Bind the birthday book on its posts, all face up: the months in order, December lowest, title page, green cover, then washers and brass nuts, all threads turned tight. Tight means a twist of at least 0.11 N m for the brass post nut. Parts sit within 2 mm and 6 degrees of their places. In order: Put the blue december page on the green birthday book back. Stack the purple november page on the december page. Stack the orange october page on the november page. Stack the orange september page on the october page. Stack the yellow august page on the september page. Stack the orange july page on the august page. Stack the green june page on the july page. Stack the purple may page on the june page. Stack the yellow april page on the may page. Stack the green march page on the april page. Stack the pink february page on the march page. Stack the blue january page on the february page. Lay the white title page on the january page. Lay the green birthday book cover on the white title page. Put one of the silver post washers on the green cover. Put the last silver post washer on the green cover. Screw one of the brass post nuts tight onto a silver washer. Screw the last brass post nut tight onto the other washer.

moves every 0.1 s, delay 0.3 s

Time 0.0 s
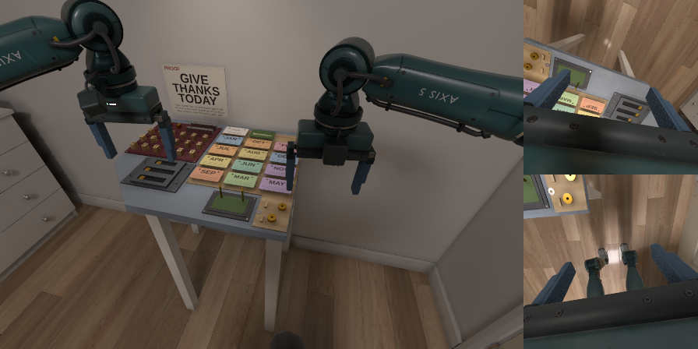C540 R526575335500600500600500492110e591530298 L440566345499600500400499508110e389527293 E505539

hold
R500498500 L500498500
R500492500e500492500 L500492500e500492500
R500484500e500484500 L500484500e500484500
R500478500e500478500 L500478500e500479500
R500474500e499476500 L500474500e501477500
R500477500e499479500 L500477500e501479500
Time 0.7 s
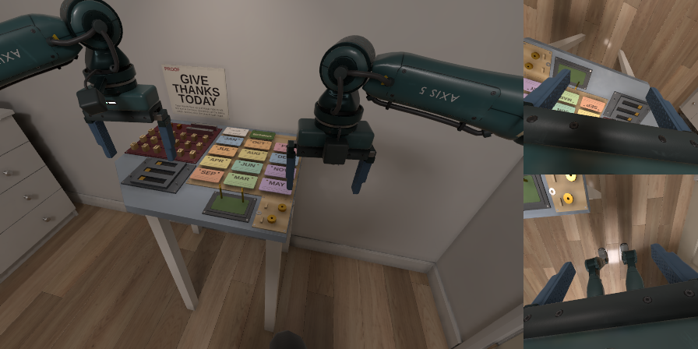C540 R526572335500600500600500492110e591527298 L440563345499600500400499508110e389524293 E505539

R500482500e500483500 L500482500e500483500
R500482500e500483500 L500483500e500483500
R500484500e500483500 L500484500e499483500
R500481500e500481500 L500480500e500481500
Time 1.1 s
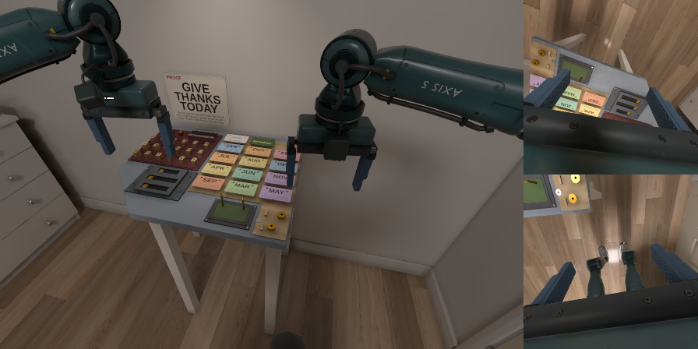C539 R528574339500600500600500491110e593530301 L443565350499600500400499509110e391527299 E505539

R500482500e500481500 L500481500e500481500
R500482500e500482500 L500482500e500481500
R500482500e500482500 L500482500e500481500
R500482500e500482500 L500483500e500482500
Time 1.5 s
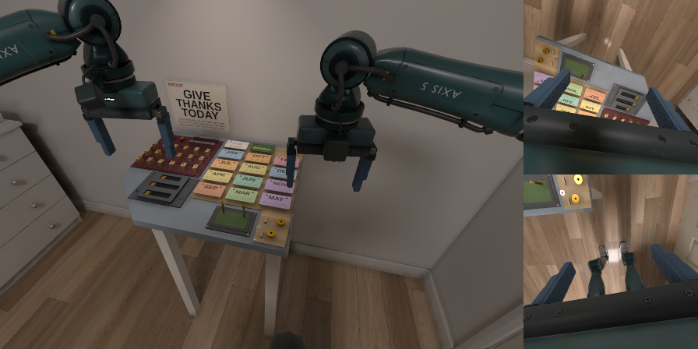C539 R527575331500600500599500490110e591531292 L442566343499600500401499510110e389528293 E505539

R500487500e500484500 L500488500e499484500
Re501491500 L500495500e499491500
R500500500
hold
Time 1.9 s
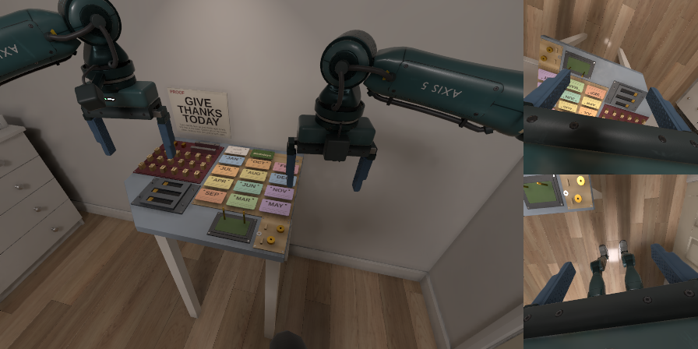C539 R526572332500600500600500491110e590528294 L441564343499600500400499509110e389525292 E505539

hold
hold
hold
B501502497
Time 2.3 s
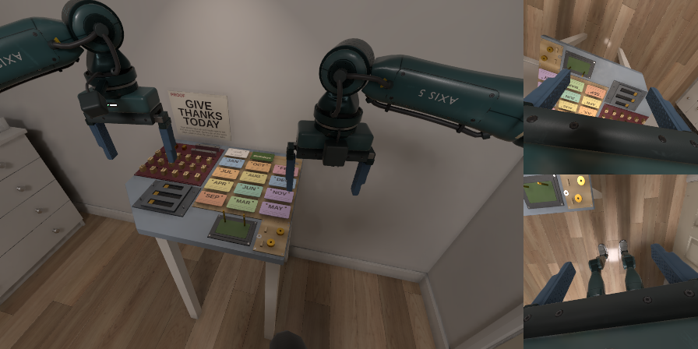C539 R528582336500600500600500491110e592537298 L442574347499600500400499509110e390534296 E505539

B502505491
B502509484
B503512478
B505516472
B506519466
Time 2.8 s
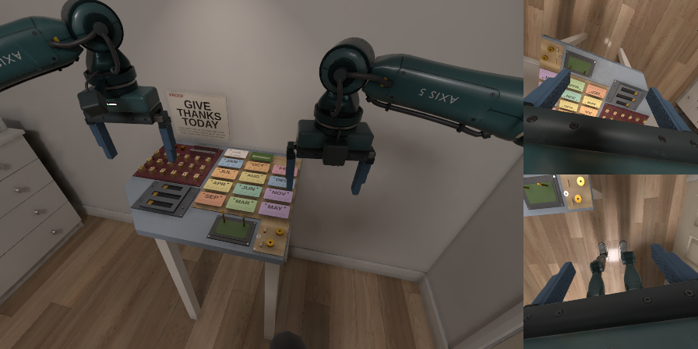C539 R528578334500600500599500490110e592533295 L443569346499600500401499510110e390530296 E505539

B507522461
B508524456
B509527450
B510529446
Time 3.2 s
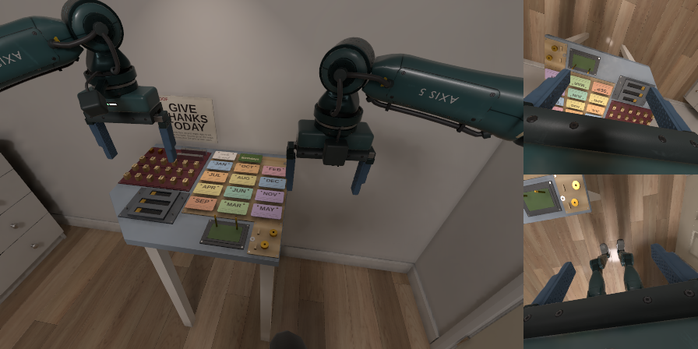C539 R530578335500600500599500488110e593533294 L445570348499600500401499512110e391530301 E505539

B511532442
B512533439
B512535436
B513536433
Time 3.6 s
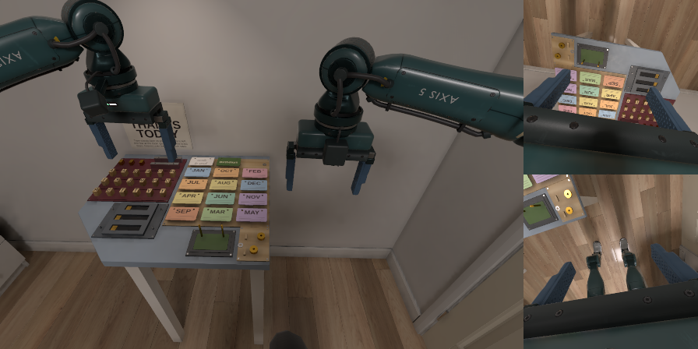C539 R531577335500600500599500487110e593532293 L446569349499600500401499513110e392530303 E505539

B513537431
B514539429
B514539428
B514539429
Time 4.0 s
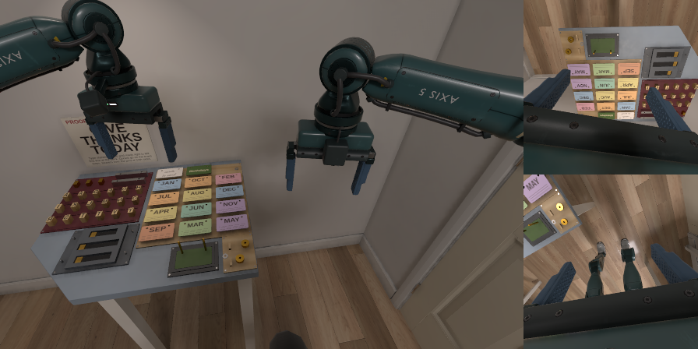C538 R527578337500600500599500485110e589533293 L442569353499600500401499516110e387530309 E505539

B514539428
B514539428
B514538430
B513537433
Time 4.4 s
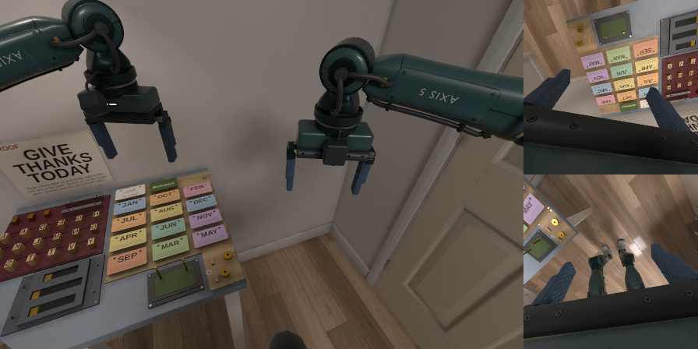C539 R532577338500600500599500487110e594532296 L446569353499600500401499513110e393530307 E505539

B512536434
B512534437
B511532441
B510530445
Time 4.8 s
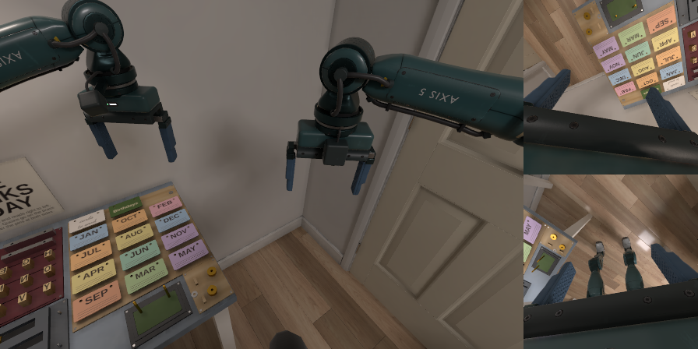C539 R529577336500600500599500486110e592532293 L444569351499600500401499514110e390529305 E505539

B509528449
B509526453
B508523459
B507520464
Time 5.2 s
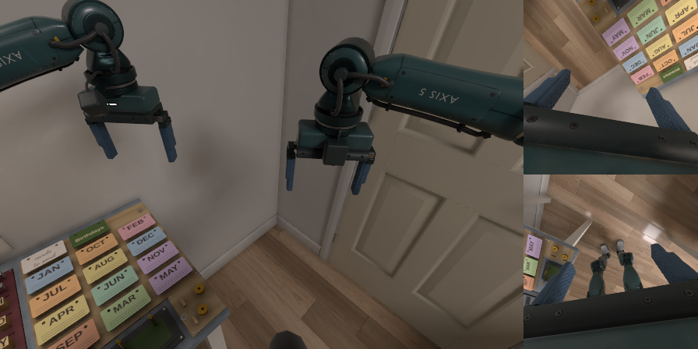C539 R530578334500600500599500486110e592533292 L445569349499600500401499514110e391530303 E505539

B505516469
B504513475
B503510482
B502507488
